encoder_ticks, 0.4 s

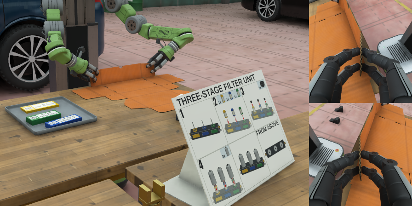R joints 22 -7 48 50 114 -155 32, 438 -161 50, -14 77 -62, 93 32 19, 0, tips 18 -7 146, 18 6 146, -18 6 146, -18 -7 146. L joints 23 -8 48 52 115 -157 33, 434 166 50, -13 -77 -62, -93 31 -19, 0, tips 18 7 146, 18 -6 146, -18 -6 146, -18 7 146. Torso joints 710. Base. Camera 2145 -1054 602, -76 56 -33, 58 81 3
2297,1971,2589,2622,3345,280,2414,0,18,-7,146,18,6,146,-18,6,146,-18,-7,146,2309,1961,2589,2636,3357,266,2427,0,18,7,146,18,-6,146,-18,-6,146,-18,7,146,710,0,0,2048

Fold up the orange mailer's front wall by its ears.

2214,2085,2594,2482,3371,165,2281,0,18,8,138,18,-15,135,-18,-17,133,-18,15,135,2224,2073,2617,2465,3371,164,2279,0,18,-7,138,18,15,135,-18,16,134,-18,-13,135,710,0,0,2048
